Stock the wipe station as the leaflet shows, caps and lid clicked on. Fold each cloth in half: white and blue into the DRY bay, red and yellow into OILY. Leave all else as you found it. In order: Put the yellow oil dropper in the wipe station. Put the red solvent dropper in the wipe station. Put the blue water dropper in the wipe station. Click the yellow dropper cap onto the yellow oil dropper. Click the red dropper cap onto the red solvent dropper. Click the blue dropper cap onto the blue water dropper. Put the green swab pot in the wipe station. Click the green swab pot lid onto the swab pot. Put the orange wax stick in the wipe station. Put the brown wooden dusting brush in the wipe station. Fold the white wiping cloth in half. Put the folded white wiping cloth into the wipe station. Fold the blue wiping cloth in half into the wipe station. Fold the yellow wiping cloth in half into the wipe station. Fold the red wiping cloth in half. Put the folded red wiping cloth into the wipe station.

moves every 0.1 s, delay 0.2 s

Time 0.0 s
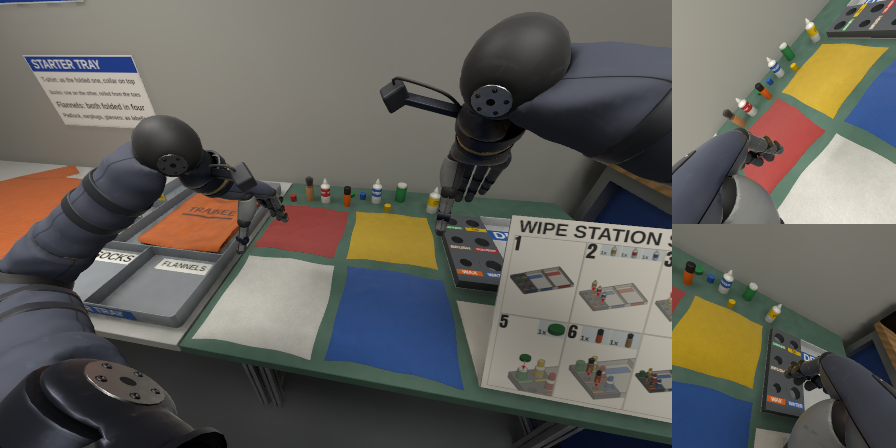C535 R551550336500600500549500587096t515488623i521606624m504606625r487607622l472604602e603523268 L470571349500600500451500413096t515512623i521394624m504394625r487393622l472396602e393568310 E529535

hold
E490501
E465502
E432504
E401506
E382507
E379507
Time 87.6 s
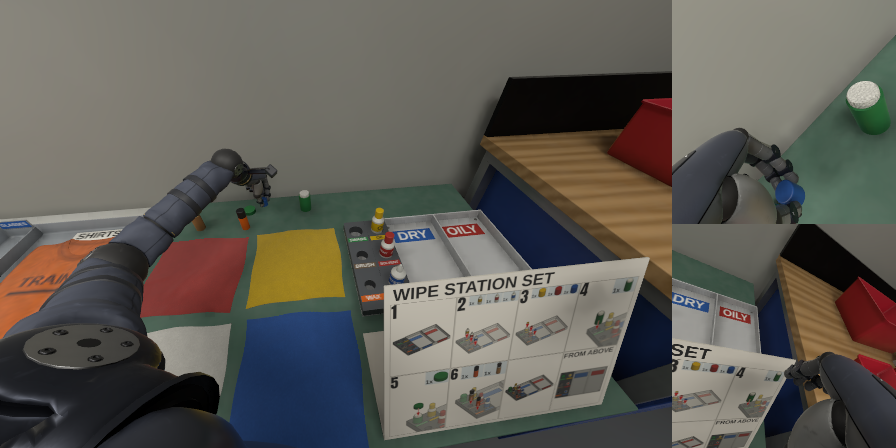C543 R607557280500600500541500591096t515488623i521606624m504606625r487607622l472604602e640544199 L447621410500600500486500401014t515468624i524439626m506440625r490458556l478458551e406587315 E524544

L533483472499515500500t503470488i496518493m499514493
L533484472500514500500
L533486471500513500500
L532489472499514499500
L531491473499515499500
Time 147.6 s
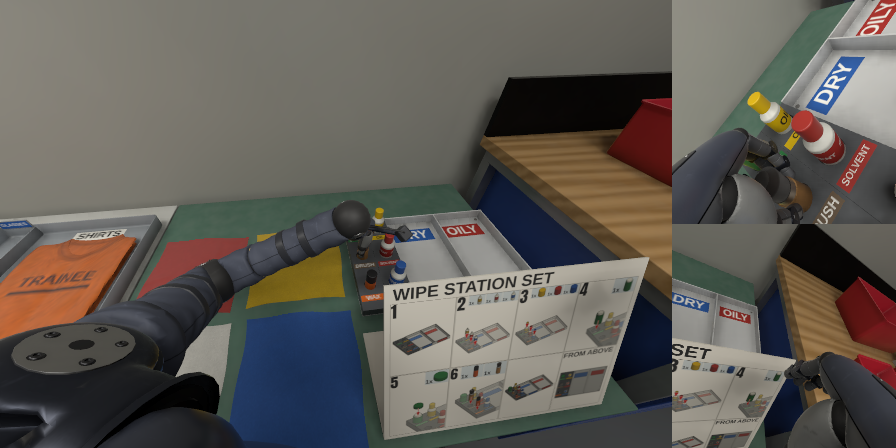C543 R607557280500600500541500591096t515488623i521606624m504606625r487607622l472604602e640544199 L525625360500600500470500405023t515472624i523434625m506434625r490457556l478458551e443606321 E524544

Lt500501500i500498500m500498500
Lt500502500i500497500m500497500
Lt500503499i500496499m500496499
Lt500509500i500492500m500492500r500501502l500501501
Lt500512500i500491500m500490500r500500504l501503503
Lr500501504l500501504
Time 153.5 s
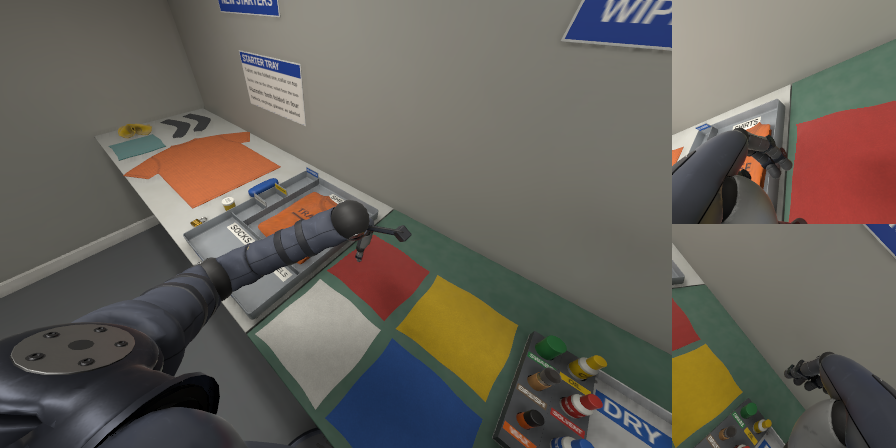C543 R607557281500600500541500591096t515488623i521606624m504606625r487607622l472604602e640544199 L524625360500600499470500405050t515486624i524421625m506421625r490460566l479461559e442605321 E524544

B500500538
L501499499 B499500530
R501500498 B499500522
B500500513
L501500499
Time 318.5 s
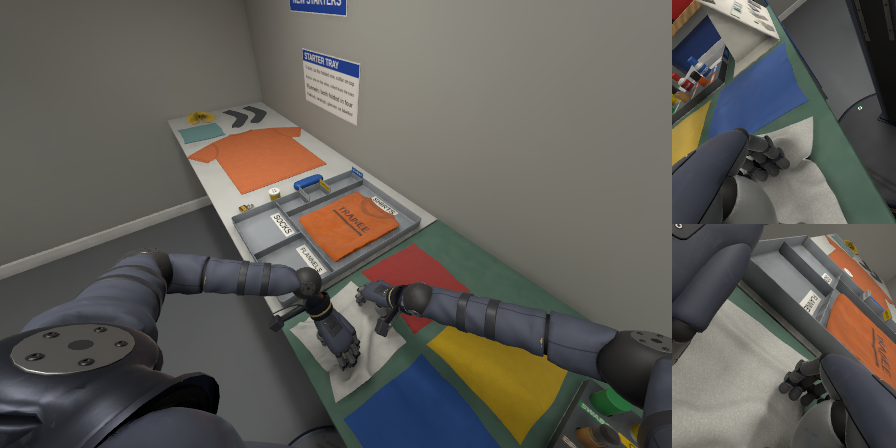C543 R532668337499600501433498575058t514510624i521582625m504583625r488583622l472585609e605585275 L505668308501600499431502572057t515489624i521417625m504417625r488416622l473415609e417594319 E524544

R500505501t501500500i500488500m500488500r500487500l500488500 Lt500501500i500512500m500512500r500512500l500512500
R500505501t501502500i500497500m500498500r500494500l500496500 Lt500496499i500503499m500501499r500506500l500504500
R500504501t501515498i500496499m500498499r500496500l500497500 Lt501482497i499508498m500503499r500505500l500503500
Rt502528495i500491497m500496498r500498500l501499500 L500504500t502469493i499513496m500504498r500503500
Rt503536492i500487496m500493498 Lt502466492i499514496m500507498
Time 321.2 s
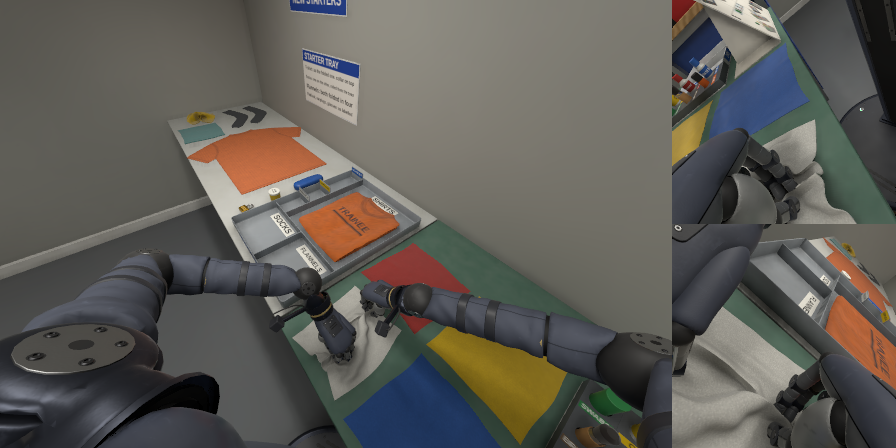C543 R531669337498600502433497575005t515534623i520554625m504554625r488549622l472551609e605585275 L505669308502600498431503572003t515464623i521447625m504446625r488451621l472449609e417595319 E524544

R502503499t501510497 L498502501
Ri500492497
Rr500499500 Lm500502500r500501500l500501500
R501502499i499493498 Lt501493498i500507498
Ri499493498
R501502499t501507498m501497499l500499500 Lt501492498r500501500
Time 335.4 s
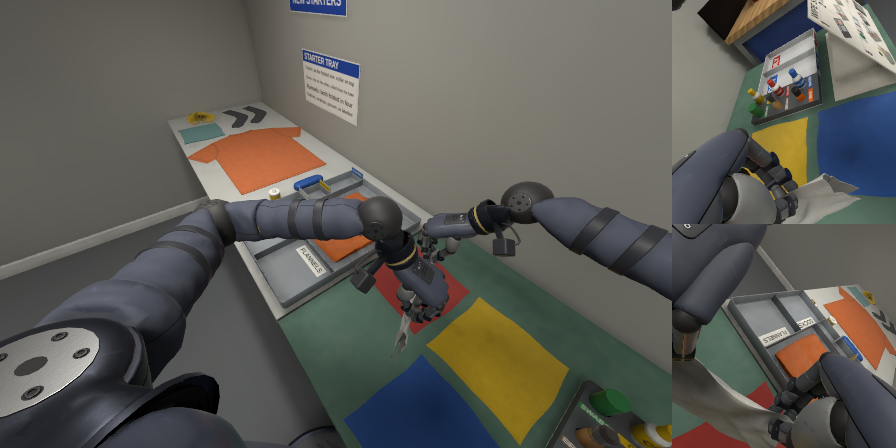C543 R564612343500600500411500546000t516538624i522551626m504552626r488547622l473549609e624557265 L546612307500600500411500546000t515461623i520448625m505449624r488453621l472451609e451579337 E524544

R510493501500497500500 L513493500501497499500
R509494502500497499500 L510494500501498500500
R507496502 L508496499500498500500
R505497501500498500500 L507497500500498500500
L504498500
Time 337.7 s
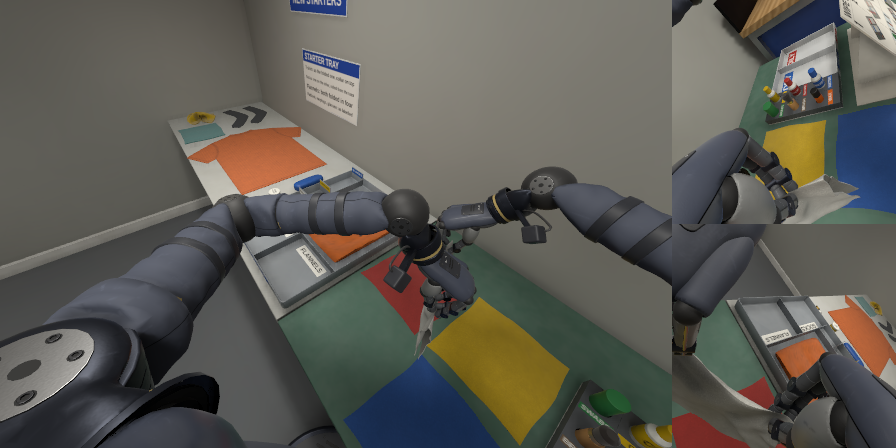C543 R571608344500600500409500541000t516538624i522551626m504552626r488547622l473549609e624556266 L554608307500600500409500541000t515461623i520448625m505449624r488453621l472451609e457578338 E524544

R497500501 L498500501 B500500543
B500500551
B500500559
L499499500 B500500565
B500500570
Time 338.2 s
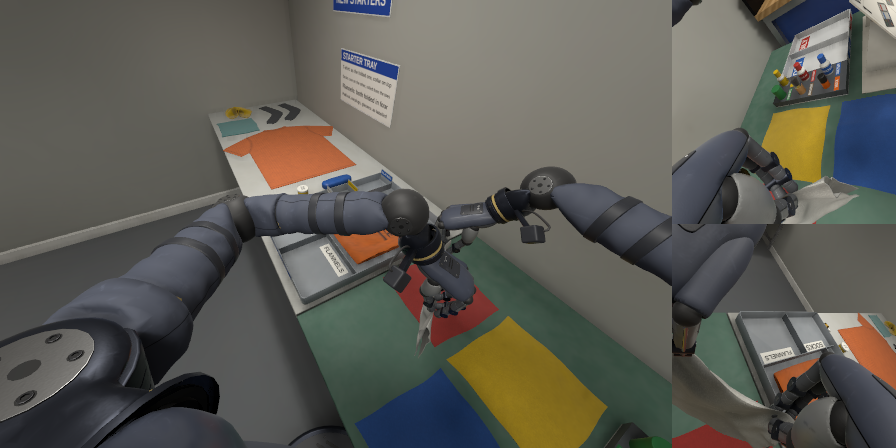C543 R570608344500600500409500541000t516538624i522551626m504552626r488547622l473549609e623556268 L554608307500600500409500541000t514461623i520448625m505449624r488453621l472451609e455578337 E524544

B500500574
R499500501 L499500500 B500500577
B500500579
R499499499 B500500579
R499499499 B500500578
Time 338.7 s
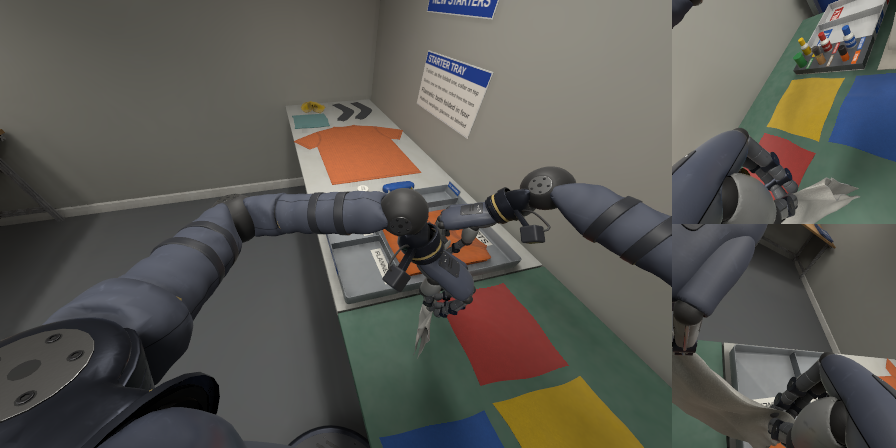C543 R570608345500600500409500541000t516538624i522551626m504551626r488547622l473549609e623556269 L554608307500600500409500541000t514461623i520448625m505449624r488453621l472451609e454578337 E524544

B500500576
B500500572
B500500567
B500500561
B500500554
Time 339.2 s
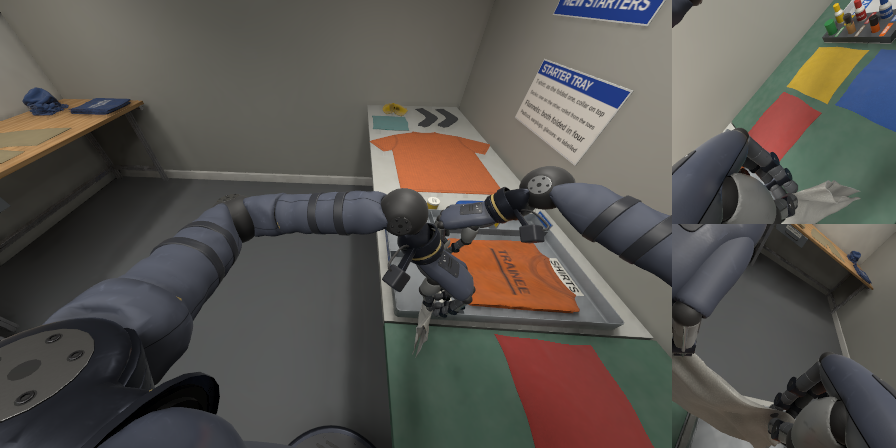C543 R570608344500600500409500541000t516538624i522551626m504551626r488547622l473549609e623556268 L554608307500600500409500541000t514461623i520448625m505449624r488453621l472451609e455578337 E524544

R501500499 B500500547
L501500499 B500500538
R501500499 B500500529
B500500519
L501500499 B500500509
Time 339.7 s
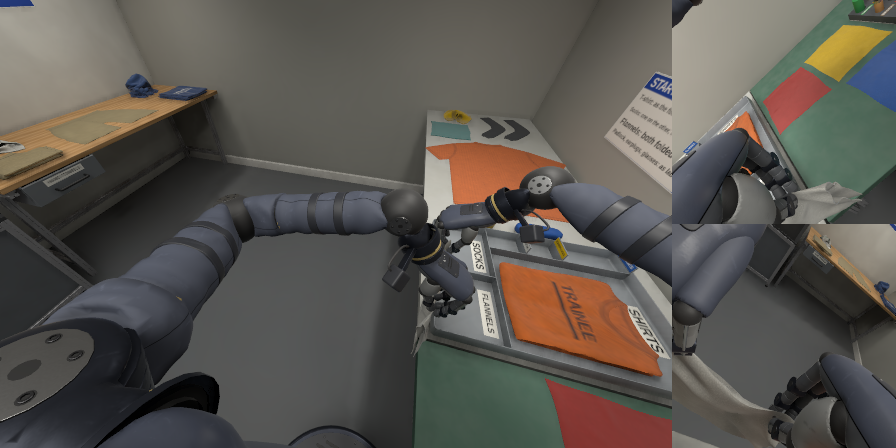C543 R570608344500600500409500541000t516538624i522551626m504551626r488547622l473549609e624556266 L554608307500600500409500541000t514461623i520448625m505449624r488453621l472451609e457578338 E524544

R502500499 B496500502
B487500499
L500499498 B476500499
B464500499
R497496495 B454500500
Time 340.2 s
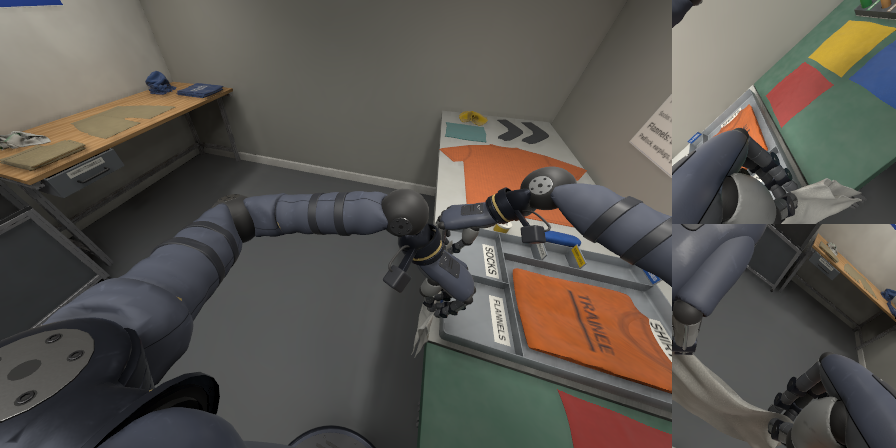C544 R570608344500600500409500541000t516538624i522551626m504551626r488547622l473549609e623556262 L554608307500600500409500541000t514461623i520448625m505449624r488453621l472451609e457578335 E524544

B447500500
B441500500
B437500500
B436500500
B437500499
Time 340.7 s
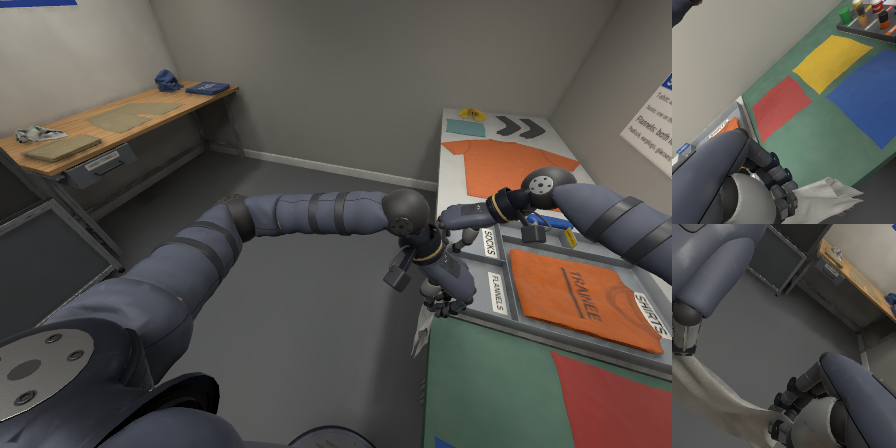C543 R571608344500600500409500541000t516538624i522551626m504551626r488547622l473549609e623556261 L554608307500600500409500541000t514461623i520448625m505449624r488453621l472451609e457578335 E524544

B440500499
B445500500
B452500500
B461500500
B472500500
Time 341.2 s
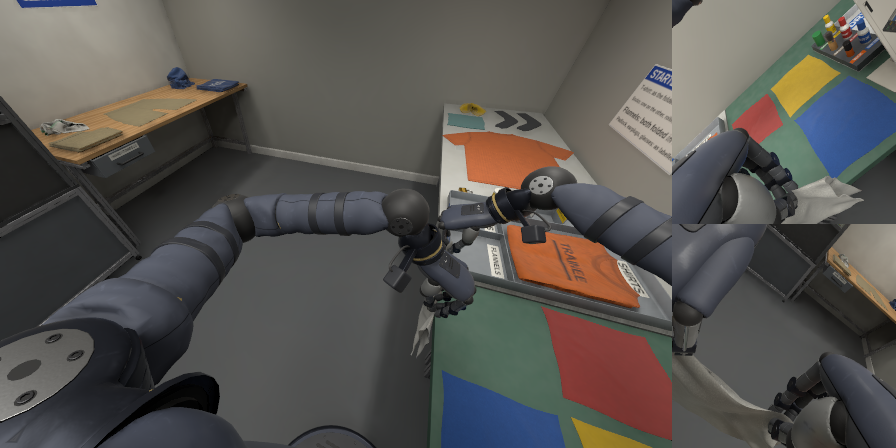C543 R571607344500600500409500541000t516538624i522551626m504551626r488547622l473549609e624556263 L554607308500600501409500541000t514461623i520448625m505449624r488453621l472451609e458578337 E524544

B484500500
hold
B500500496
B502500489
B503500480
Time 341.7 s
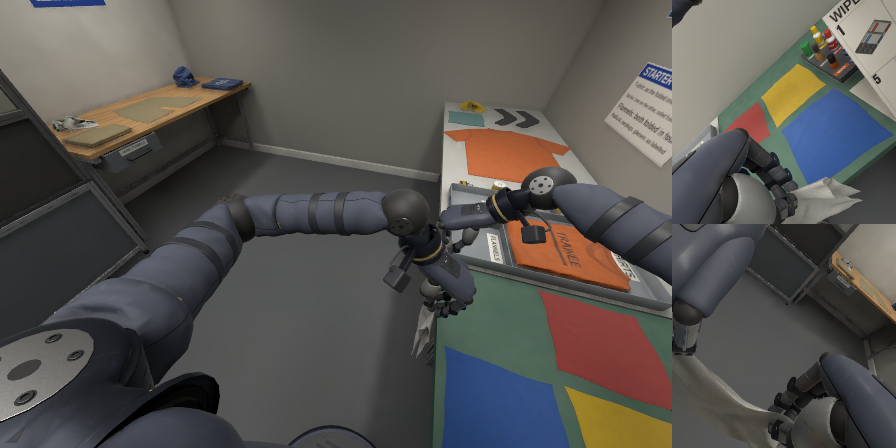C543 R571607344500600501409500541000t516538624i522551626m504551626r488547622l473549609e625556265 L554607307500600501409500541000t514461623i520448625m505449624r488453621l472451609e459578339 E524544

B504500473
R501499498 L501499497 B504500467
B505500461
R501501500 B506500455
L501500501 B507500449
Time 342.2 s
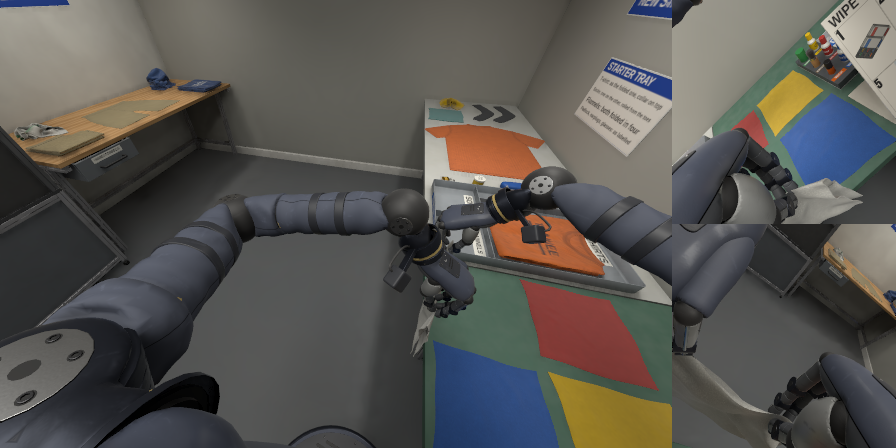C543 R571607344500600500409500541000t516538624i522551626m504551626r488547622l473549609e625556263 L554607307500600500409500541000t514461623i520448625m505449624r488453621l472451609e461578339 E524544

R501500499 L501500500 B507500443
B508500438
B509500433
B509499429
R501500500 B509499426
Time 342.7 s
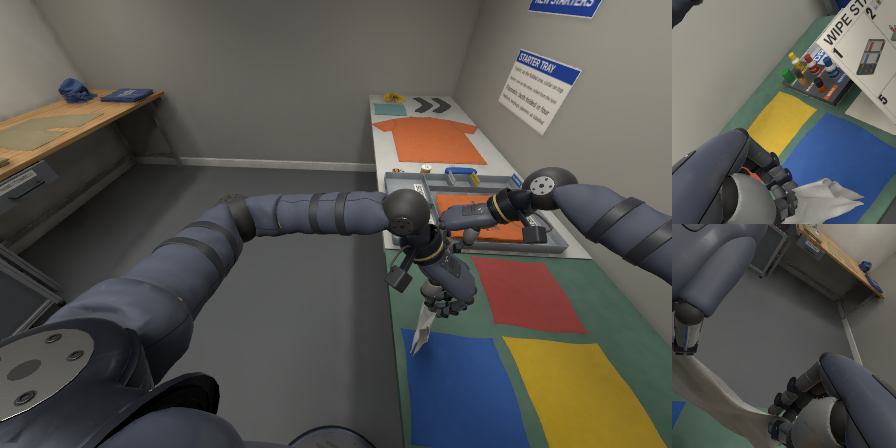C543 R571608344500600500409500541000t516538624i522551626m504551626r488547622l473549609e626556261 L554608307500600500409500541000t514461623i520448625m505449624r488453621l472451609e462578340 E524544

L501500499 B510499424
B511499421
B511499419
B511499417
B511499417
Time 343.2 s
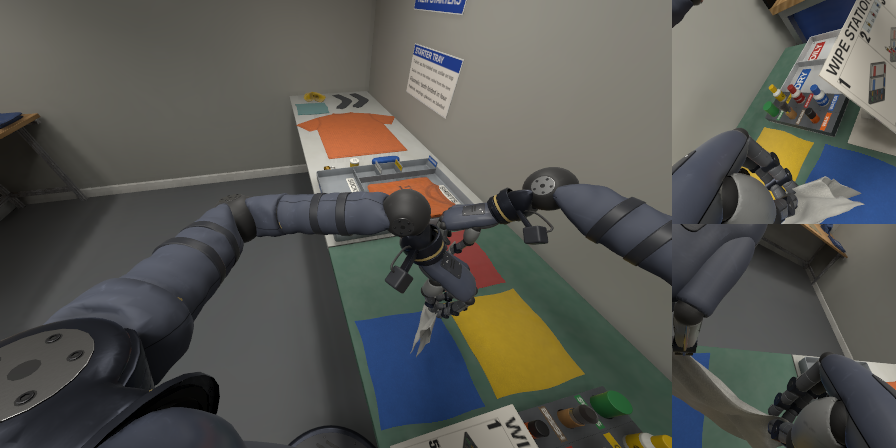C543 R571608344500600500409500541000t516538624i522551626m504551626r488547622l473549609e626556261 L555608307500600500409500541000t514461623i520448625m505449624r488453621l472451609e463578340 E524544

B510499417
B510499418
B511499419
B511499422
B510499424
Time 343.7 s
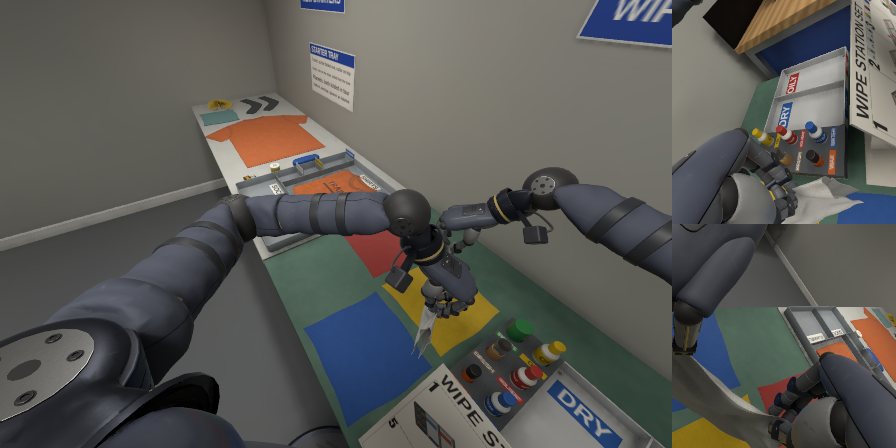C543 R571608344500600500409500541000t516538624i522551626m504551626r488547622l473549609e626556261 L555608307500600500409500541000t514461623i520448625m505449624r488453621l472451609e463578340 E524544

B509499427
L499499499 B509499431
R499499499 B508499435
B508499440
L499500500 B507499445
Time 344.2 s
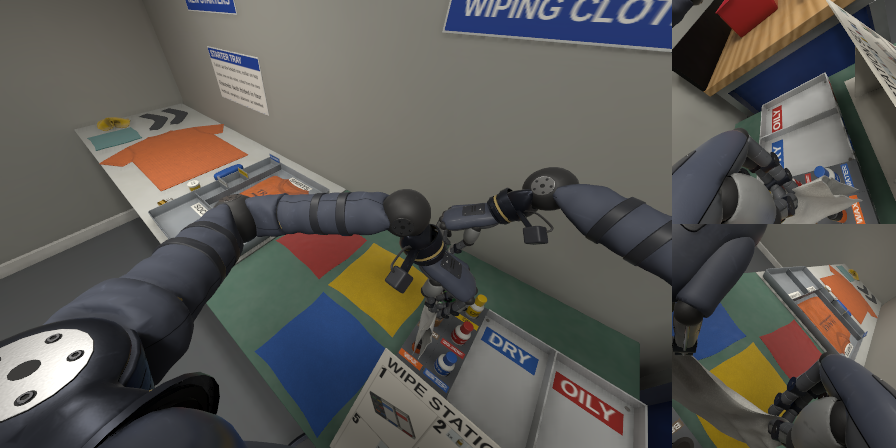C543 R571608344500600500409500541000t516538624i522551626m504551626r488547622l473549609e626556262 L554608307500600500409500541000t514461623i520448625m505449624r488453621l472451609e462578340 E524544

B506499451
B506499457
B505499463
R499500500 L499500500 B504500469
B503500476
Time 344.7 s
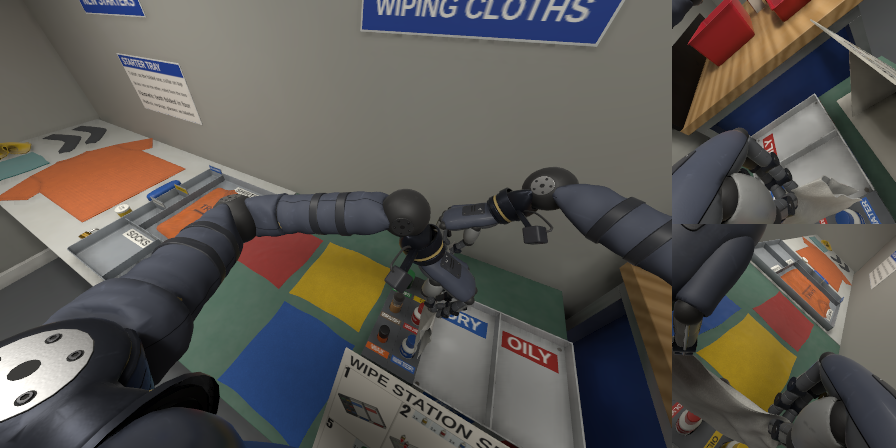C543 R571608344500600500409500541000t516538624i522551626m504551626r488547622l473549609e625556263 L554608307500600500409500541000t514461623i520448625m505449624r488453621l472451609e460578339 E524544

B502500483
R498499501 B501500490
L498499500
hold
hold
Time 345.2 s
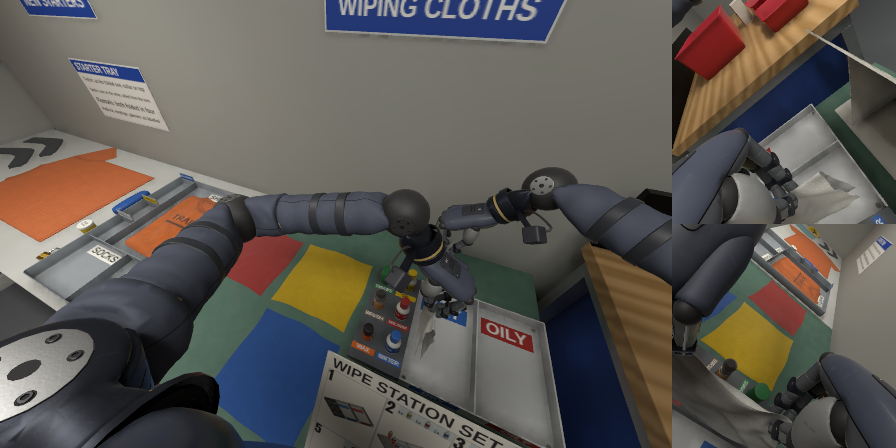C543 R571608344500600500409500541000t516538624i522551626m504551626r488547622l473549609e624556265 L554608307500600500409500541000t514461623i520448625m505449624r488453621l472451609e458578338 E524544

hold
L501500500
hold
hold
hold
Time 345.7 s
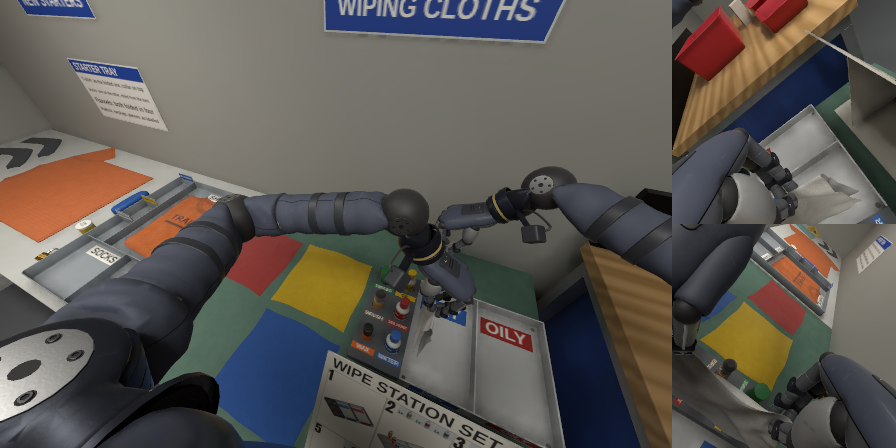C543 R571608344500600500409500541000t516538624i522551626m504551626r488547622l473549609e624556265 L554608307500600500409500541000t514461623i520448625m505449624r488453621l472451609e458578338 E524544

hold
hold
hold
hold
E498501
